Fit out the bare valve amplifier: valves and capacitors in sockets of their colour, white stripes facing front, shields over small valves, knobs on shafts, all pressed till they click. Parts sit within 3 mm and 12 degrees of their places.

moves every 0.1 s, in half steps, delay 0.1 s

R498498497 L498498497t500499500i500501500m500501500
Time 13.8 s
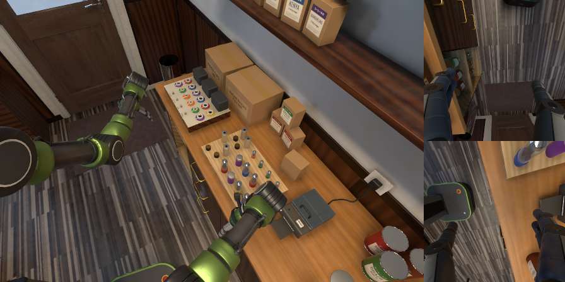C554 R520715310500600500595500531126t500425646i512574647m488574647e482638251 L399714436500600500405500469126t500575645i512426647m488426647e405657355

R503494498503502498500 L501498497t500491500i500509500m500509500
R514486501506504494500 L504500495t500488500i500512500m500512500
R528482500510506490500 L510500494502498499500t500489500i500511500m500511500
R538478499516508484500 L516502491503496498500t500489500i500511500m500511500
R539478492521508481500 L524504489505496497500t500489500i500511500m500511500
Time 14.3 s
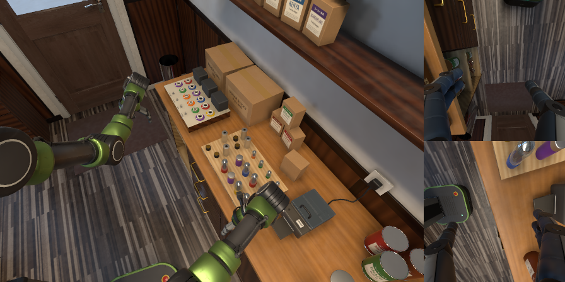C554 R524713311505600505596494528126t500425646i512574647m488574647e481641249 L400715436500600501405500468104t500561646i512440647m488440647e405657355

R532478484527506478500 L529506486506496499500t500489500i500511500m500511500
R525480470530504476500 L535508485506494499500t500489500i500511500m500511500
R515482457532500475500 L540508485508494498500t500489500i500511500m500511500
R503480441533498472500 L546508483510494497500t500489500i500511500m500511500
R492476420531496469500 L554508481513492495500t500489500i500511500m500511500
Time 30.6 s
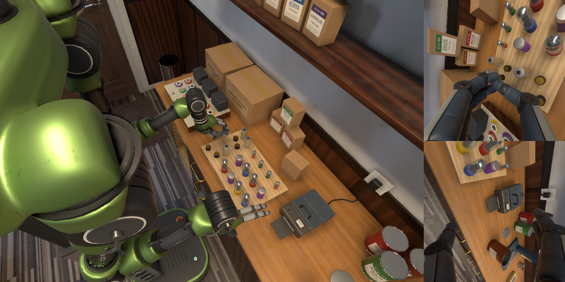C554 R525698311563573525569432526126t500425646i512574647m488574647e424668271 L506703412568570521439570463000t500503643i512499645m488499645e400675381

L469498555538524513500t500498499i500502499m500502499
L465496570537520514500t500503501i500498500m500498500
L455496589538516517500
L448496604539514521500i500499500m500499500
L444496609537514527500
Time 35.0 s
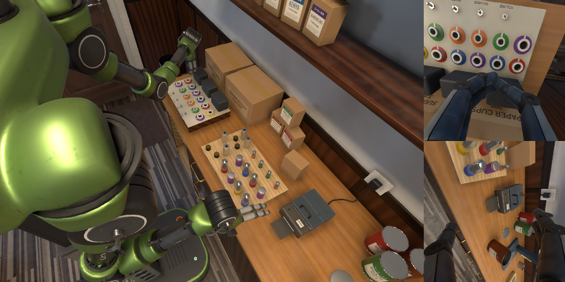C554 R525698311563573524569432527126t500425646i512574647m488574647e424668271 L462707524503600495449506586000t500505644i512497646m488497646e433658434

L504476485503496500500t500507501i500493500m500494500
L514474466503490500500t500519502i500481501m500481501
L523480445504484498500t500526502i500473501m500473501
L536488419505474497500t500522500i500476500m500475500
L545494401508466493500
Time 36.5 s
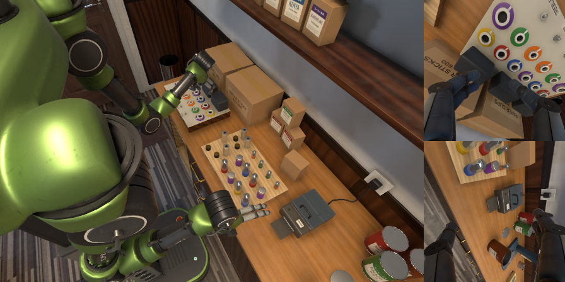C554 R525698311563573524569432526126t500425646i512574647m488574647e424668271 L484704479527593525409517537051t500534645i512467646m488466646e426673400

L525502436507468465500
L525502436504468465500
L527502437500470464500
L527502437499470463500
L527502437494470462500
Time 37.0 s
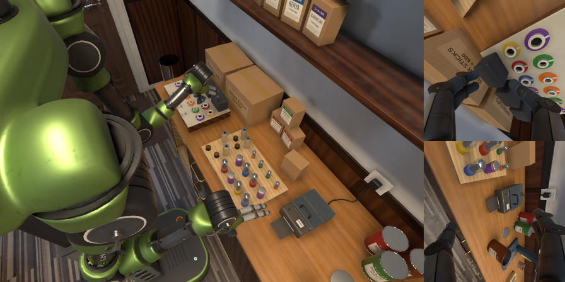C554 R525698311563573524569432526126t500425646i512574647m488574647e424668271 L491704466543582537410540516051t500534645i512467646m488466646e418675391

L525502436490470464500
L527502437484472465500
L528502435480472467500
L528502435476472469500
L529502434474472472500
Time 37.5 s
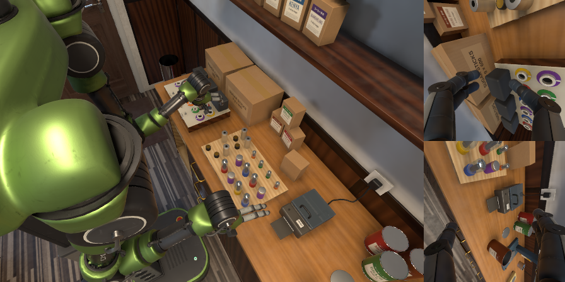C554 R525698311563573524569432526126t500425646i512574647m488574647e424668271 L498705451555574540424564488051t500534645i512467646m488466646e412676386

L529502434470472474500
L529502434467474477500
L531502435466474478500
L532502434465474480500
L532500434465474480500
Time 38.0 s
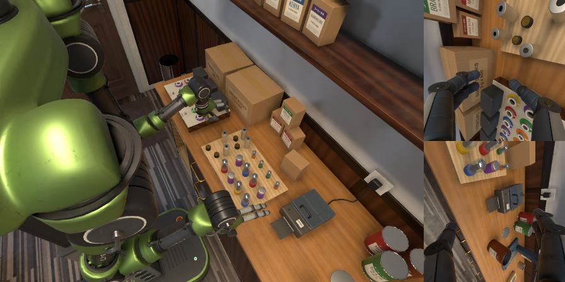C554 R525698311563573524569432526126t500425646i512574647m488574647e424668271 L505705438559573535439569460051t500534645i512467646m488466646e410676384

L531500432464474481500
L531500432463474486500
L531502432461474492500
L533502432461474497500
L533500432460474502500
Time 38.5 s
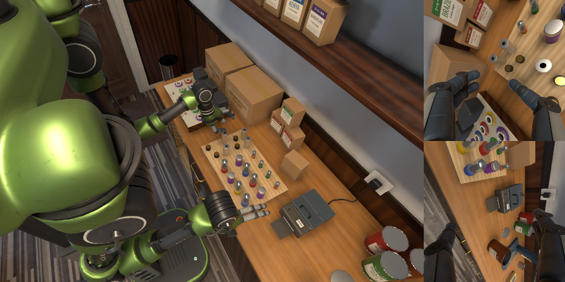C554 R525698311563573524569432526126t500425646i512574647m488574647e424668271 L512706423559576527456558431051t500534645i512467646m488466646e411676385

L535500430461472505500
L535500430463472509500
L535500430464472513500
L535500430466472517500
L535500430470472522500
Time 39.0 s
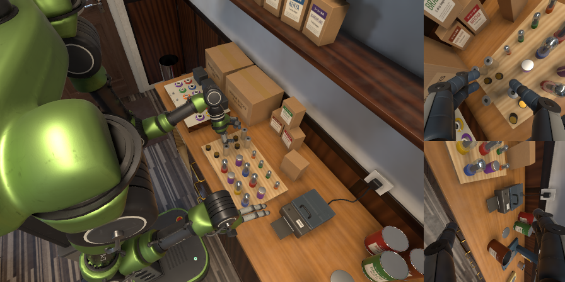C554 R525698311563573524569432526126t500425646i512574647m488574647e424668271 L520706408549586517471534411051t500534645i512467646m488466646e419675387

L535500430472472526500
L536500429475474531500
L537500430478474534500
L539502429483474535500
L537504427487474536500
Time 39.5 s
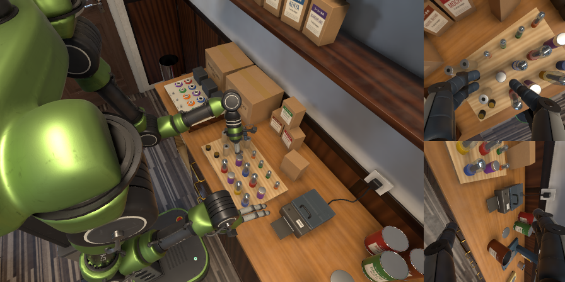C554 R525699311563574524569432526126t500425646i512574647m488574647e424668271 L528707392525597508485512402051t500534645i512467646m488466646e435672389

L535506430491478534500
L530510440494482531500
L523516455496488525500
L514522470499492517500
L505526484500496510500
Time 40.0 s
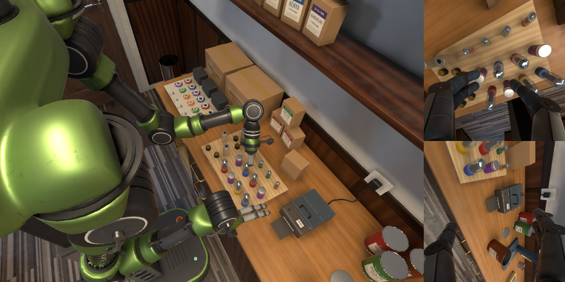C554 R525699311563574524569432526126t500425646i512574647m488574647e424668271 L534710380502600506496506400051t500534645i512467646m488466646e448667387

L501528493
L498520499
hold
hold
hold
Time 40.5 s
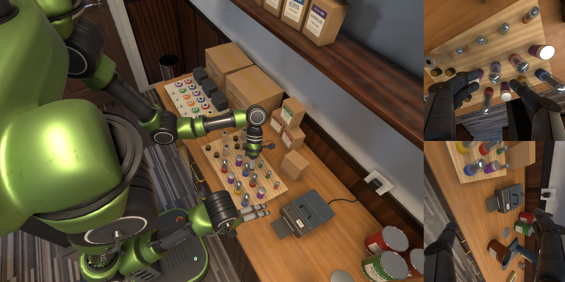C554 R525699311563574525569432526126t500425646i512574647m488574647e424668271 L534714379500600506497506400051t500534645i512467646m488466646e449667387

hold
hold
L496500502
L498500503
hold
hold
L497498500
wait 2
L493510499t500495500i500505500m500505500
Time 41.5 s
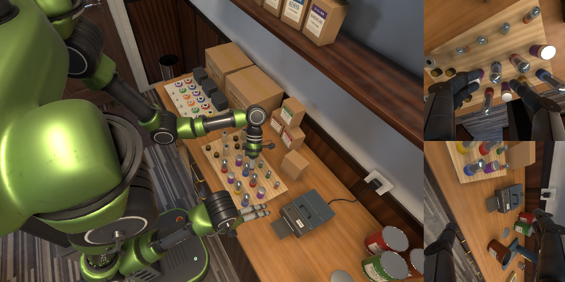C554 R525699311563573525569432526126t500425646i512574647m488574647e424668271 L534715380500600506497506400051t500534645i512467646m488466646e449667387

L491522498
L490538497t500495500i500505500
L491548498t500495500i500505500m500505500
L496548499t500495500i500505500m500505500
L497542500t500495500i500505500m500505500
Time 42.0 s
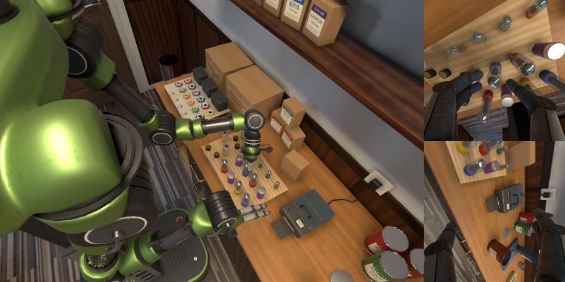C554 R525698311563573525569432526126t500425646i512574647m488574647e424668271 L533722380500600506497506400036t500527645i512474646m488473646e447667387

L497526500t500495500i500505500m500505500
Lt500495500i500505500m500504500
Lt500495500i500505500m500505500
L497500500t500495500i500505500m500504500
Lt500501500i500505500m500500501
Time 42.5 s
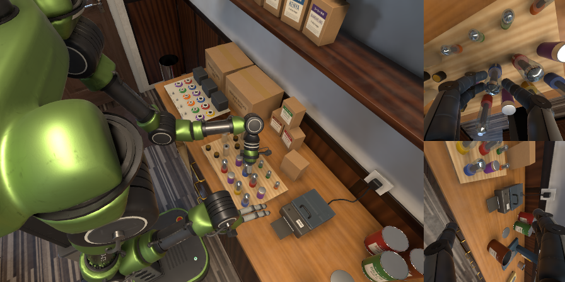C554 R525698311563573525569432526126t500425646i512574647m488574647e424668271 L533726380500600506497506400024t500521646i512481647m488479647e447668387

L497498500t500495498i500504499m500504499
L497484500500500497500t500483493i500511496m500513496
L497468500499502494500t500480492i500512495m500514495
L494446501500506487500t500479491i500515494m500516494
L490430503502512478500t500479491i500517493m500518493
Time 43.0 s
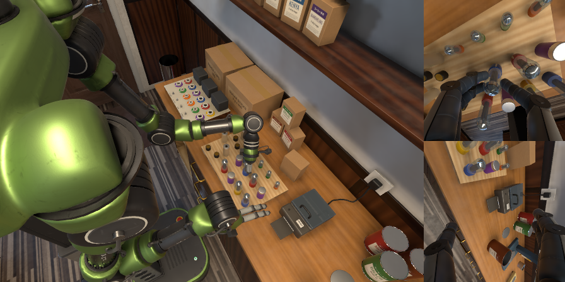C554 R525699311563574525569432526126t500425646i512574647m488574647e424668271 L533722380503600506496506400020t500518644i512482646m488480647e445668387

L483420509502518471500t500480491
L473420515503522467500
L461432523505524468500t500477489i500519492m500520492
L452448531508524468500t500474488i500521491m500522491
L442468541512526469500t500472485i500523489m500525489
